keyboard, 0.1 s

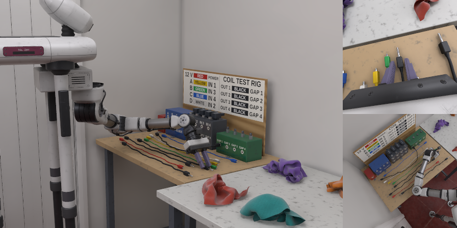R 150 599 1904, 36 77 -53, -83 -1 -56, 26. Base. Camera 617, 0 19 98, 100 0 0

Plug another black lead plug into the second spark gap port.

> x25
